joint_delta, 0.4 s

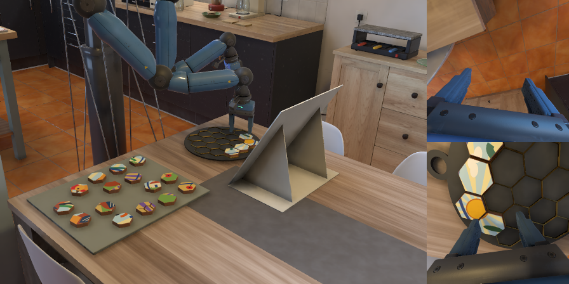R joints -41 35 62 0 -96 -67, 503 152 804, 1 1 -100, -95 -31 -1, 66. L joints 52 -9 132 0 -110 0, 276 467 863, 14 17 -98, -79 62 0, 94. Torso joints 640. Base. Camera 1376 -1329 1568, -51 75 -43, 82 57 3

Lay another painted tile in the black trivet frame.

R561327789500381577500 B500500500
